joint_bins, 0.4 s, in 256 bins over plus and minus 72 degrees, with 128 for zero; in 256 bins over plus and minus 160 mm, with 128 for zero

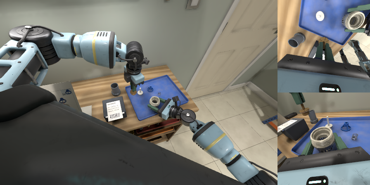R joints 55 19 -66 80 -68 22 -74, 496 87 48, 26 93 -25, 96 -27 0, 60. L joints 110 40 -102 103 -91 82 28, 473 203 150, -2 5 -100, -57 -82 -3, 8. Torso joints 472. Base. Head 23 52. Camera 139 29 585, 57 24 -78, 39 -92 0

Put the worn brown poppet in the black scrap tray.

128 128 128 128 128 128 128 115 132 150 122 134 127 129 111 16 128 128 128 128 128 128
